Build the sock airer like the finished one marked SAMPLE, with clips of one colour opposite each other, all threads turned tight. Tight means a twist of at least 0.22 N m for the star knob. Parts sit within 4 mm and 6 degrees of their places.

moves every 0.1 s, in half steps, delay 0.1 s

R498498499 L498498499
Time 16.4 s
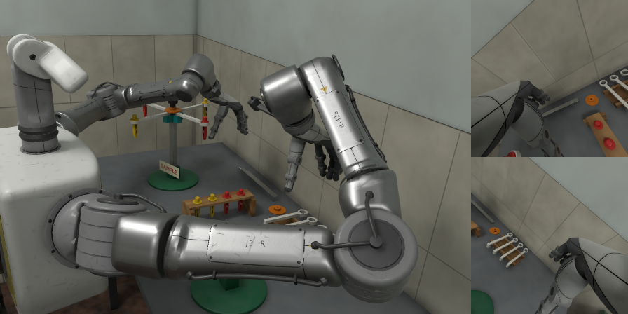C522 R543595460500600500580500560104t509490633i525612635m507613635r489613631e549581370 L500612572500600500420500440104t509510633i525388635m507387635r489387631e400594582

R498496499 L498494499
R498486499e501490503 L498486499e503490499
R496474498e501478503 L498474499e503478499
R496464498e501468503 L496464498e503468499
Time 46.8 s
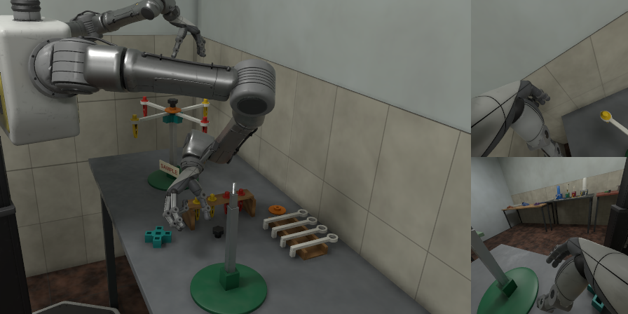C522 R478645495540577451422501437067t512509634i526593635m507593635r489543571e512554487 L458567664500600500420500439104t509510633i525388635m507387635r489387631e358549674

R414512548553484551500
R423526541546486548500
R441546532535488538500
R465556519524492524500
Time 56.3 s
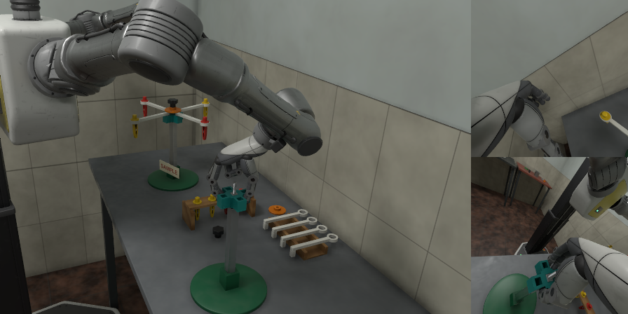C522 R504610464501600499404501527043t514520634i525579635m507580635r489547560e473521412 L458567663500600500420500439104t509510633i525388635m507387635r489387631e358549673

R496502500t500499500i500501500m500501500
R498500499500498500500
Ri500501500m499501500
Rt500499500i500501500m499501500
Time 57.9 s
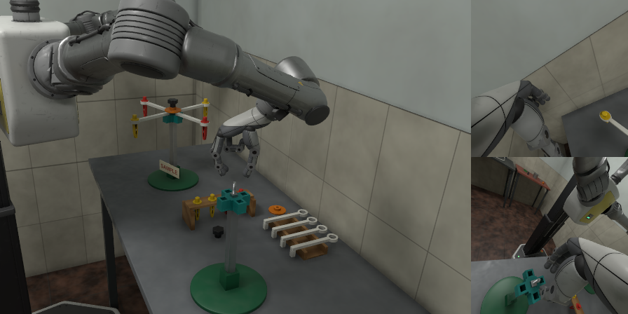C522 R505594467501600500404501529032t515527634i525575636m507575635r489544571e469519410 L458567663500600500420500439104t509510633i525388635m507387635r489387631e358550673

R541542581500526500500t500502500m500496500
R546562590500530500500m500498500
R547572593501532498500t501510497i500495498m500495498r500500498e570528562
R548574595501532498500t500501500i500499500m500499500r501500500
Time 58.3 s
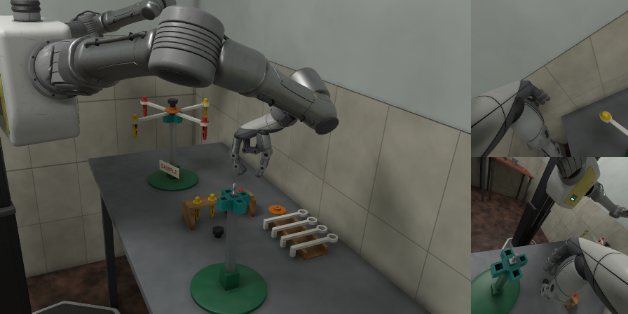C522 R515604484499600498412500547025t515530634i525571636m507571635r489544571e482524419 L459567664500600500420500439104t509510633i525388635m507387635r489387631e358550673

R548572595502532496500t500502500i500498500m500498500
R546574595504532497500t500507498i500495499m500496499r500500498
R548574595504532497500t499498501i500501500m500501500r500500501
R550574596502532496500
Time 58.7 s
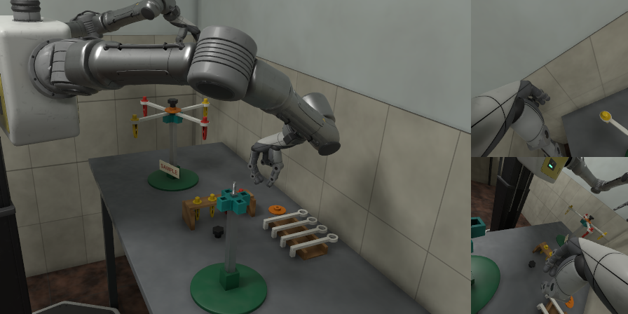C522 R526620505499600499425500566013t516537632i525566634m507567634r489544569e495532433 L458567664500600500420500439104t509510633i525388635m507387635r489387631e358549674

R549574594502532496500r500500502
R549576594502532496500t500498500
R547578593502532496500e533560581
R541582581502528496500
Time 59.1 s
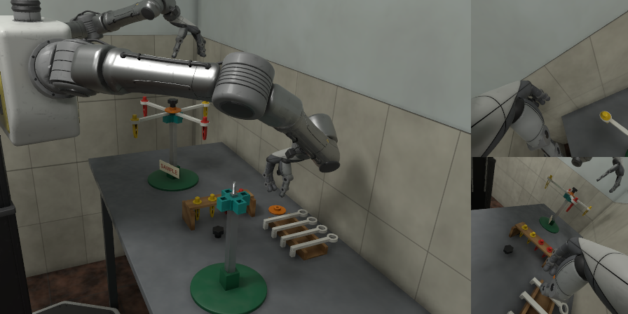C522 R537637526498600499443500582023t515531634i525570635m507570635r490544572e505544449 L458567664500600500420500439104t509510633i525388635m507387635r489387631e358549674

R533588566502522496500
R520584542502514496500
R509566519500508496500
R502542505
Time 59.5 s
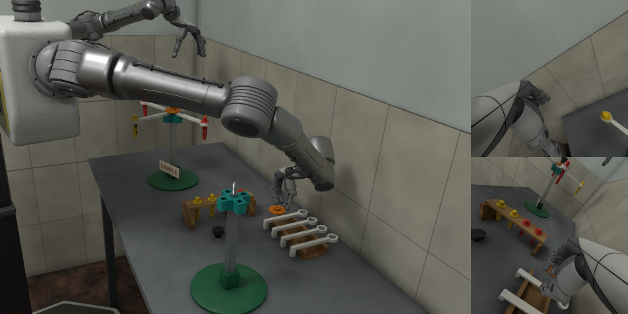C522 R544656538499600499455500589023t515531634i525570635m507570635r489544572e509561465 L458567664500600500420500439104t509510633i525388635m507387635r489387631e358549674

R500518500
hold
hold
hold
R498510499
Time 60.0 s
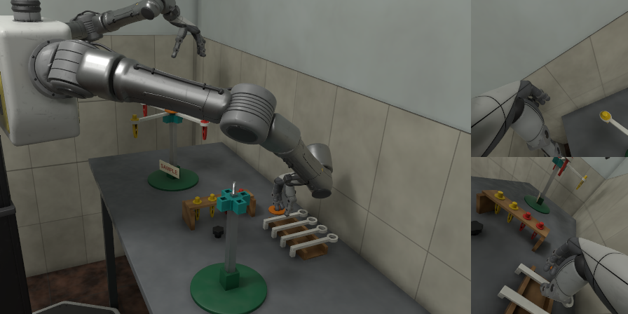C522 R544659538500600500456500590023t515531634i525570635m507570635r489544572e509563465 L458567664500600500420500439104t509510633i525388635m507387635r489387631e358549674

R498522499
R498526499
R496522500t500501500i500499500m500499500
R496514500t501504500i500496500m500496500
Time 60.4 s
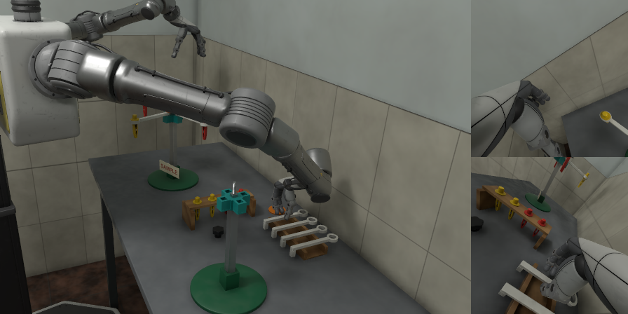C522 R544663538500600500456500590023t515531634i525570635m507570635r489544572e508566466 L458567664500600500420500439104t509510633i525388635m507387635r489387631e358549674

R498508499
Rt501504500i500496500m500496500
Rt500503500i500496500m500496500
Rt500503500i500496500m500496500
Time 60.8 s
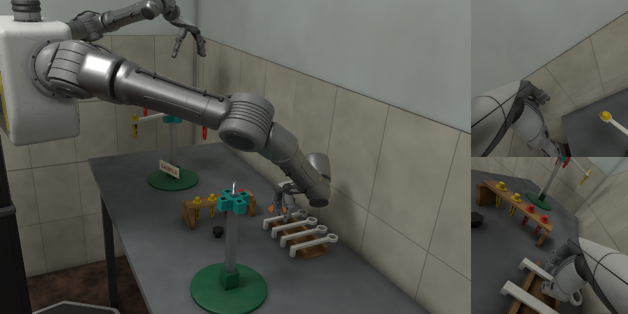C522 R544666538500600500456500590015t516535634i525566635m507566635r489544572e508568467 L458567664500600500420500439104t509510633i525388635m507387635r489387631e358549674

Rt500503500i500495500m500496500
R498492499t500499500i500495500m500495500
R498470499t500503499i500498499m500499499
R495442497502498501500t501513496i499496498m499496498r500500497
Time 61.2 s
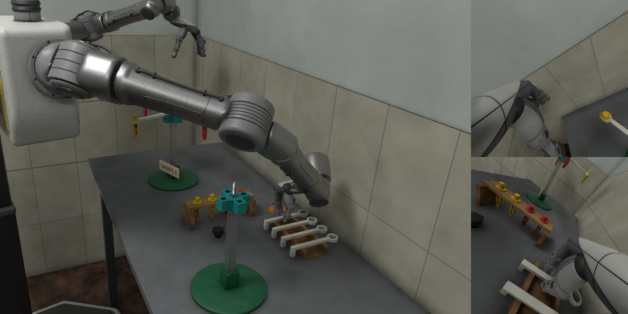C522 R544665538500600500456500590010t516536634i526561636m507562636r489544572e508567467 L458567664500600500420500439104t509510633i525388635m507387635r489387631e358549674

R486410487501490503500t502523492i498493497m499493496
R473394472502476505500t502522492i498491496m499491495r500500497
R457396451502460510500t502521492i498489495m500490495r500500497
R442406435500446513500t502520492r500500497
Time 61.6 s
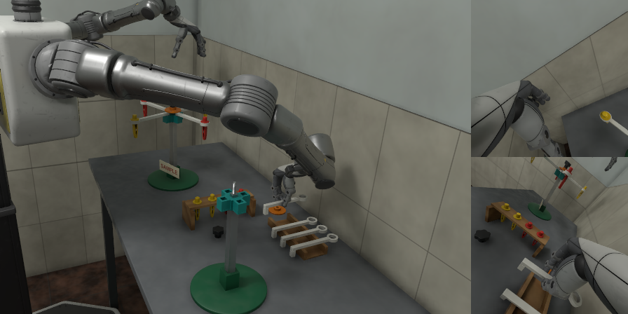C522 R542648536499600501448499585007t517539633i525562635m506562635r489544569e508555461 L458567664500600500420500439104t509510633i525388635m507387635r489387631e358549674

R435414426499438515500t502520493i498489496r500500497
R432416424497432516500t502520492r500500497e496454489
R430418423494432517500t502520492r500501497e497454496
R429416425492432518500t502520492r500501497e495456496
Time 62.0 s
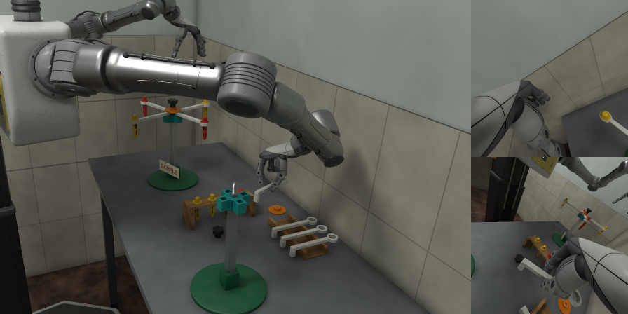C522 R528629520490599498417493555007t517539634i525561635m508561635r490544565e506543453 L458567663500600500420500439104t509510633i525388635m507387635r489387631e358549674

R429418425490432517500t502520493e493460492
R431416426489434515500t502520493r500501498e491456491
R428418427487434514500t502520493e488458488
R428418427487434514500t502520492r499501499e486460487
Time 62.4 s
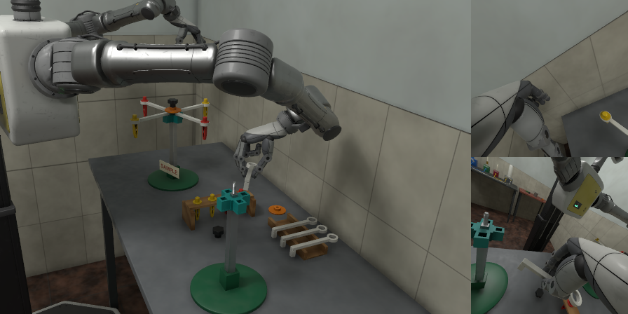C522 R513612504484598486402485509007t517539634i525561635m508561635r489545561e503532449 L458567664500600500420500439104t509510633i525388635m507387635r489387631e358549674

R433428431486438511500t502520492r499501499
R438440438485444508500t502520492
R450472452488454507500t501520492
R462506464491466505500t501520493
